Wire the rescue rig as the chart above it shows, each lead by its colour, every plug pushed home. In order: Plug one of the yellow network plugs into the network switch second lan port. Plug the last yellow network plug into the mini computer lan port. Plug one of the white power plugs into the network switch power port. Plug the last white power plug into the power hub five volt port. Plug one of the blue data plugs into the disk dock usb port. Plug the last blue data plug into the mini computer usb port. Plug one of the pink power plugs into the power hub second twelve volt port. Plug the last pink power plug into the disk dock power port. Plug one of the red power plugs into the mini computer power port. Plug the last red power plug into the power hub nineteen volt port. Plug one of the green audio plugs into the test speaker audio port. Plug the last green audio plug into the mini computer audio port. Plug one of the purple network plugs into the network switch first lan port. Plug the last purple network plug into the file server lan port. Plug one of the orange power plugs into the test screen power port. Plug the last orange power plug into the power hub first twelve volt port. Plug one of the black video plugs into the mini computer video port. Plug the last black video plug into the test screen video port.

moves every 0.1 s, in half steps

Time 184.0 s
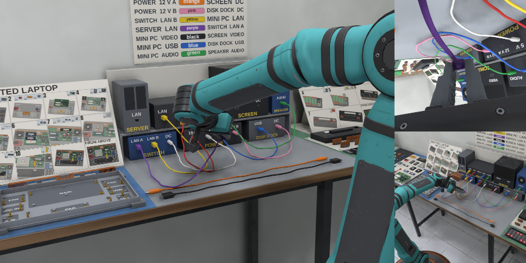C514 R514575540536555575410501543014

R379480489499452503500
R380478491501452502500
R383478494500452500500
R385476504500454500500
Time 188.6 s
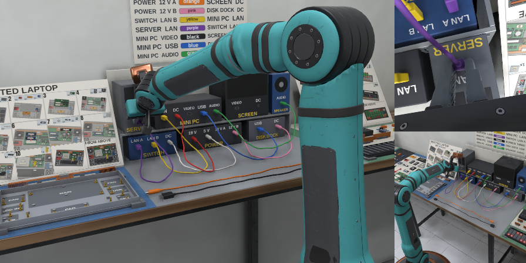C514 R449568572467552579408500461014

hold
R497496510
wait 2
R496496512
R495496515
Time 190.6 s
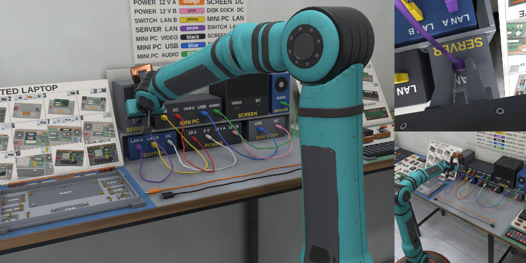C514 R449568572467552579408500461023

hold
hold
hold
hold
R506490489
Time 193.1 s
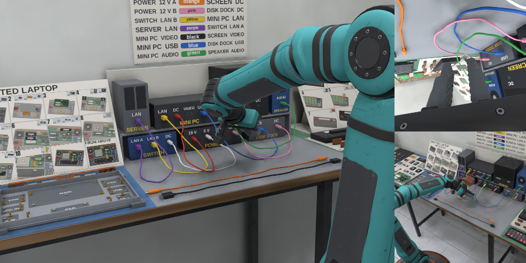C514 R543577550550559563422499563020

R631524498496546502500
R631524498496546502500
R631522498496546502500
R631524498496546502500
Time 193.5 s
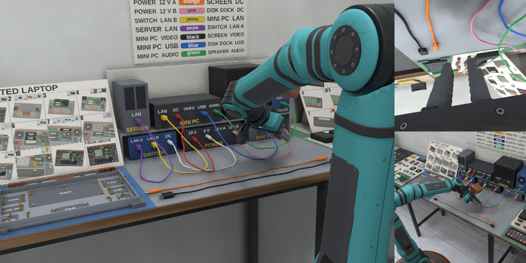C514 R566582551564562546442500581020

R630528501498544501500
R619536506498536501500
R602544512498528501500
R574542513
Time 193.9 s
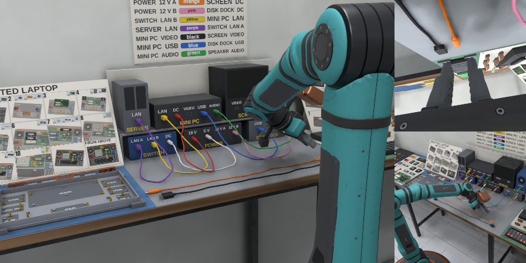C514 R586588552571563531460500592020

R548534513500508500500
R524518505
hold
R502500499
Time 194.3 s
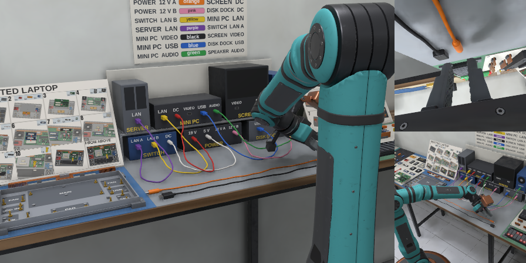C514 R590592554572563530462500593020

hold
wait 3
R497498497
hold
hold
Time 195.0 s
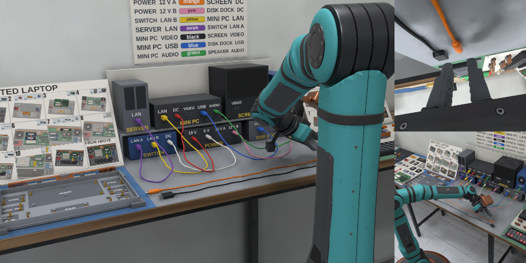C514 R590592554572563530462500593020

hold
R504504498502500495500
R507512501503500490500
R510522503505498487500
R510530504505498487500
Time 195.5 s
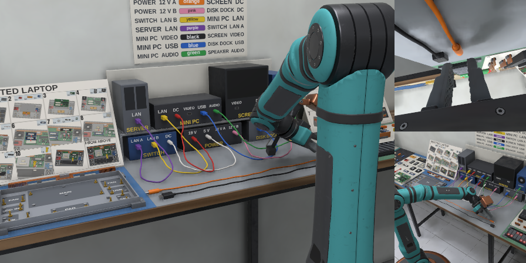C514 R591594554575559531462500592020

R512530502
R510526503502500495500
R507516501
hold
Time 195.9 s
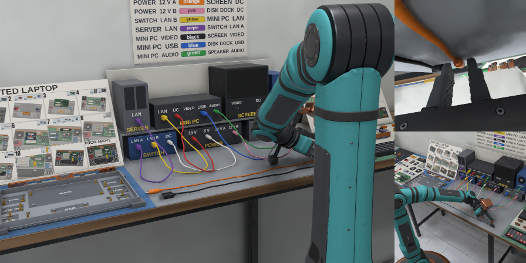C514 R593599555577555532461500592020

R501500497
R501498497500500500480
hold
R499498498
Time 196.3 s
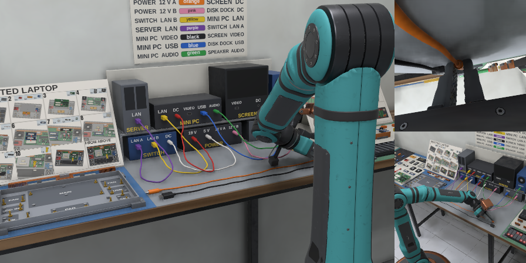C514 R593600555577555532461500592010

hold
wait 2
R499484498500496500500
R499466498500492500500
R497440503500482500500
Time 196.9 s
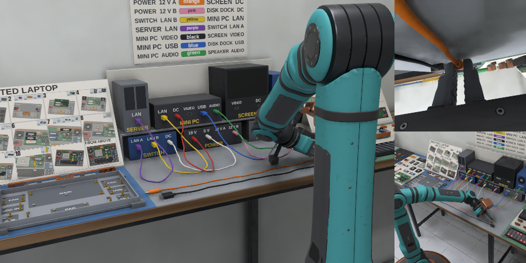C514 R593598555576555533460501591010

R493422509500472500500
R484426519503462501500
R477440529503458501500
R472458537502456499500
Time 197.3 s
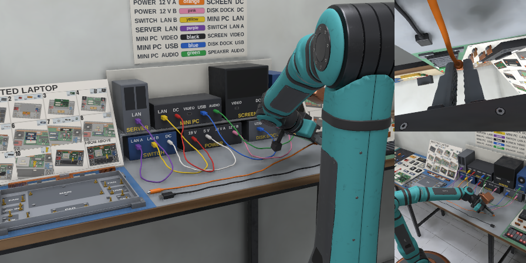C514 R591586558568556548442500582010

R470464543502456499500
R470470543500456500500
R470470543501454502500
R470470543501454502500
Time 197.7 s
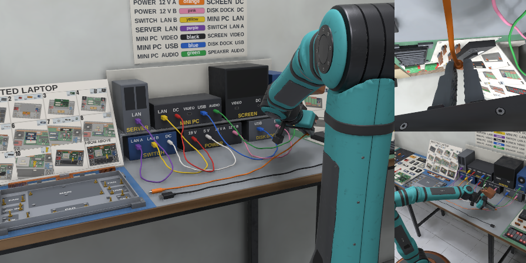C514 R585580566553556564423501563010

R469470541501454502500
R469470541500456500500
R467470541502456499500
R471470540502458499500
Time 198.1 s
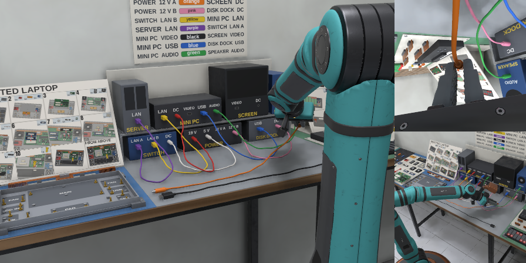C514 R579576574533556576408501540010

R472472537501460502500
R475474534501462502500
R477474533501464502500
R478476531502466499500
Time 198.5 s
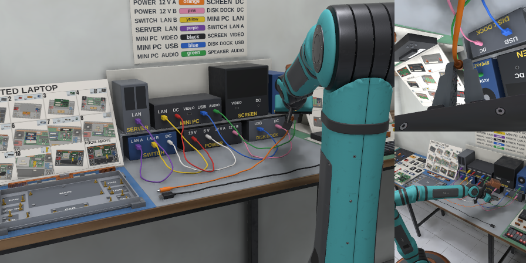C514 R575571580514556582401500517010

R478476531502468499500
R477478529500466500500
R474476532500464500500
R471472535500460500500
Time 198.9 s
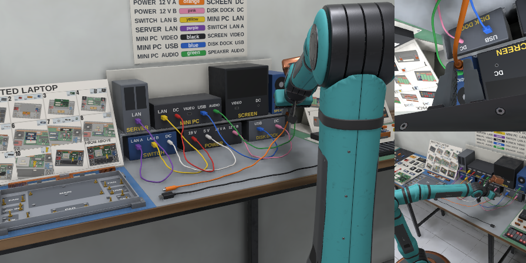C514 R571568586497556583400501497010

R467472541503458501500
R465472547503456501500
R464476554503458501500
R461490568500466500500
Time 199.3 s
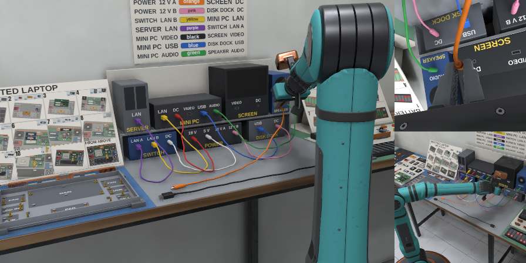C514 R565563595476556580404501471010

R459504575500476500500
R462516576
R469518567
R477514550
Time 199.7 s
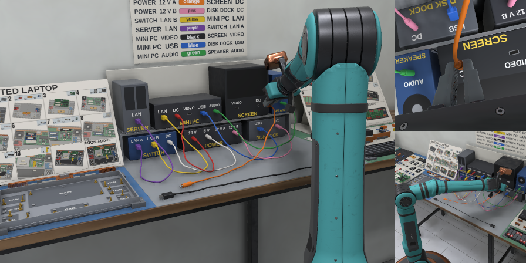C514 R558566608468556576408500461010

R484510535
hold
R495500504
hold
